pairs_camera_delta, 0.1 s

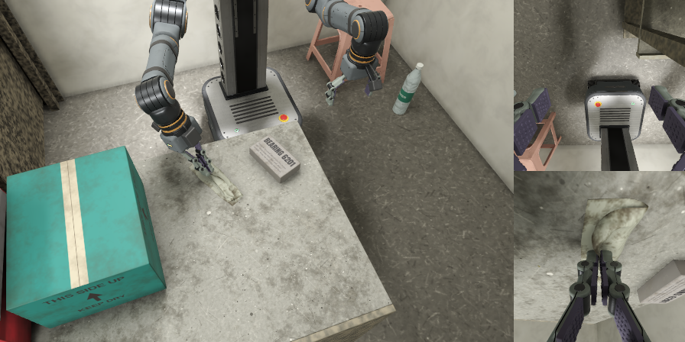R -127 -7 928, 36 65 67, 59 -71 37, 2. L 256 -202 1043, -1 54 84, -95 27 -18, 106. Camera 1590, 1 -55 -84

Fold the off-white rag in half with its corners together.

R: position x=-9 y=+5 z=+1 rotation rx=+1.1 ry=+3.9 rz=+4.0 grip=-2 | L: position x=+0 y=+0 z=+0 rotation rx=-0.1 ry=+0.0 rz=+0.0
